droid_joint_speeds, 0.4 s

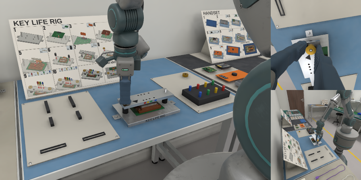R joints -19 32 118 -5 25 118, 502 152 65, 9 -1 -100, 99 -8 9, 26. Torso joints 172. Base. Camera -105 198 396, 88 -11 -45, -12 -99 2

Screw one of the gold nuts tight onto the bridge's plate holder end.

[-0.01, 0.01, -0.02, -0.15, 0.08, 1.27, 0.82, 0.000, 0.000, 0.000, 0.000]
